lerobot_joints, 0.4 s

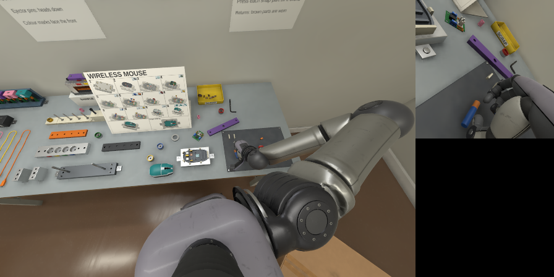R joints 118 75 0 138 -10 55 -62, 301 -240 23, 0 0 -100, 99 -13 0, 13, tips 14 21 91, 14 57 92, 5 36 62, -8 34 55. Torso joints 820. Base. Head -20 64. Camera 109 -23 687, 42 -15 -90, -34 -94 0
{"j1.pos": 117.8, "j2.pos": 74.7, "j3.pos": -0.4, "j4.pos": 137.8, "j5.pos": -9.8, "j6.pos": 54.9, "j7.pos": -62.4, "grip.pos": 16, "thumb_x.pos": 13.9, "thumb_y.pos": 21.4, "thumb_z.pos": 90.7, "index_x.pos": 14.3, "index_y.pos": 57.3, "index_z.pos": 91.9, "middle_x.pos": 4.9, "middle_y.pos": 36.4, "middle_z.pos": 62.3, "ring_x.pos": -8.1, "ring_y.pos": 33.7, "ring_z.pos": 55.2, "t1.pos": 820.2, "forward.pos": 0.0, "left.pos": 0.0, "turn_left.pos": 0.0, "pan.pos": -19.8, "tilt.pos": 63.5}

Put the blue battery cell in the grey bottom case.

{"j1.pos": 115.4, "j2.pos": 75.0, "j3.pos": 1.6, "j4.pos": 137.3, "j5.pos": -10.2, "j6.pos": 55.1, "j7.pos": -62.4, "grip.pos": 36, "thumb_x.pos": 12.9, "thumb_y.pos": 10.4, "thumb_z.pos": 90.7, "index_x.pos": 12.5, "index_y.pos": 68.1, "index_z.pos": 91.9, "middle_x.pos": 4.7, "middle_y.pos": 36.3, "middle_z.pos": 61.8, "ring_x.pos": -8.2, "ring_y.pos": 33.7, "ring_z.pos": 55.3, "t1.pos": 817.2, "forward.pos": 0.1, "left.pos": 0.0, "turn_left.pos": 0.0, "pan.pos": -19.7, "tilt.pos": 63.5}
